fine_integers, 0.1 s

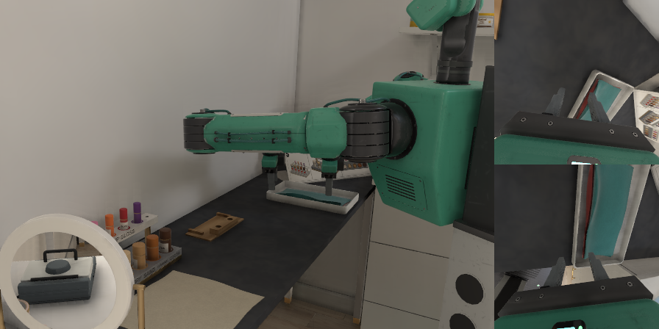R 493 -40 95, 20 -23 -95, 70 -64 30, 47. L 628 96 93, 18 -24 -95, 70 -64 30, 47. Base. Camera -641 972 567, 83 -50 -26, -51 -86 3
49260,-3988,9482,26077,11381,1296,4660,62824,9557,9296,26022,11299,1043,4669,0,0,0

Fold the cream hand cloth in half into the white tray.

49011,-3346,9334,26894,12706,860,4660,61651,11094,9178,26838,12648,663,4669,0,-3,0
